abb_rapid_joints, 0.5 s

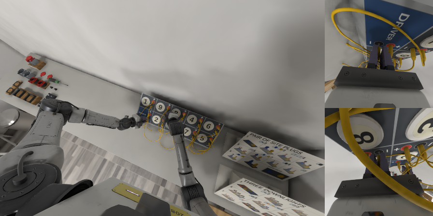R joints 1 -6 -31 92 2 -49 -69, 453 64 163, 59 44 -68, -77 4 -64, 11. L joints 41 52 -107 98 -48 -24 47, 379 220 95, 57 -50 -65, 75 0 66, 11. Torso joints 590. Base. Head 20 69. Camera 212 19 913, 34 12 -93, 34 -94 0
T_ROB_R: MoveAbsJ [0.8,-5.6,-31.0,92.4,1.7,-49.0,-69.0], vmax, fine, tool0;
T_ROB_R: g_MoveTo 10.8;
T_ROB_L: MoveAbsJ [40.7,52.0,-107.2,98.2,-48.3,-24.0,47.5], vmax, fine, tool0;
T_ROB_L: g_MoveTo 10.5;
Set_torso [590.0];
Set_base [0.0,0.0,0.0];
Set_head [20.1,68.9];

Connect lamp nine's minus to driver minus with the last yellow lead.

T_ROB_R: MoveAbsJ [2.5,-6.3,-30.3,88.6,0.5,-47.7,-68.5], vmax, fine, tool0;
T_ROB_R: g_MoveTo 0.0;
T_ROB_L: MoveAbsJ [40.4,50.1,-106.4,94.7,-47.9,-23.6,47.7], vmax, fine, tool0;
T_ROB_L: g_MoveTo 0.0;
Set_head [20.2,68.8];
